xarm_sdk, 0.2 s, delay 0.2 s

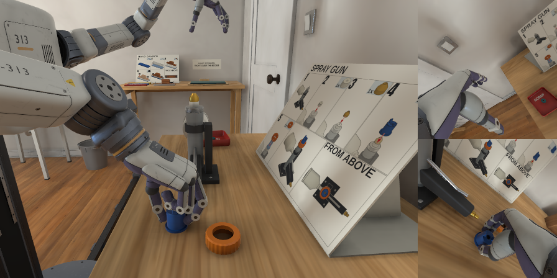R 459 -247 25, 0 0 -100, 100 0 0, 26, tips 15 25 125, 24 66 126, 6 67 126, -10 40 66, -21 39 60. L 537 321 378, 0 0 -100, -100 0 0, 96, tips 15 12 123, 21 -106 124, 4 -106 125, -13 -107 122, -28 -104 102. Camera 505 -605 276, 3 95 -31, 100 -3 -1
right.set_servo_cartesian([458.7, -246.9, 24.7, 180.0, 0.0, 89.9])
right.set_gripper_position(234)
right.move_thumb(15.0, 25.1, 124.9)
right.move_index(24.1, 66.3, 125.8)
right.move_middle(6.1, 66.9, 125.8)
right.move_ring(-9.8, 40.0, 65.9)
right.move_little(-21.0, 38.7, 59.6)
left.set_servo_cartesian([536.8, 321.1, 378.1, 180.0, 0.0, -89.9])
left.set_gripper_position(850)
left.move_thumb(15.1, 12.0, 123.1)
left.move_index(21.1, -105.6, 124.2)
left.move_middle(4.0, -106.2, 125.3)
left.move_ring(-12.5, -106.9, 121.5)
left.move_little(-28.1, -104.4, 102.2)

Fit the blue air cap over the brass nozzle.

right.set_servo_cartesian([458.7, -247.0, 26.8, 180.0, 0.0, 89.9])
right.set_gripper_position(85)
right.move_thumb(16.2, 40.8, 120.5)
right.move_index(23.0, 56.6, 123.0)
right.move_middle(6.3, 59.0, 123.0)
right.move_ring(-9.8, 40.0, 60.5)
right.move_little(-20.1, 39.2, 55.7)
left.set_servo_cartesian([536.7, 320.9, 378.3, 180.0, 0.0, -89.9])
